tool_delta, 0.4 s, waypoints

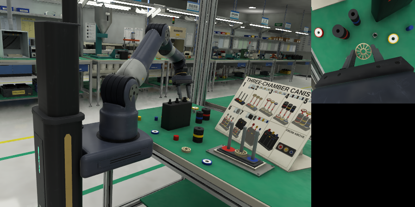R 185 306 1363, 20 90 -39, -88 0 -47, 48. Base. Camera 413, 2 25 97, 100 -7 0

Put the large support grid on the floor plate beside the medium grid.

R663523517492500515495 B500500500
